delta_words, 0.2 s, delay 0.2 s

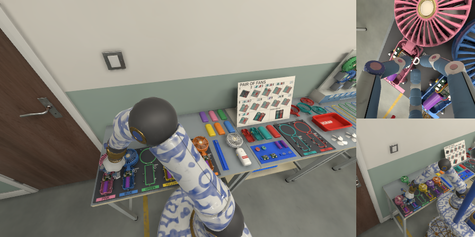R -326 682 275, -38 92 -6, 90 39 18, 17, tips 0 -17 147, 14 8 147, -14 8 147. Base. Camera 731, 0 73 69, 100 0 0

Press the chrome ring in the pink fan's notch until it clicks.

R right 3 up 1 tipaway 1 tipright 5 open 1t500500500i500500500m500500500 B500500500
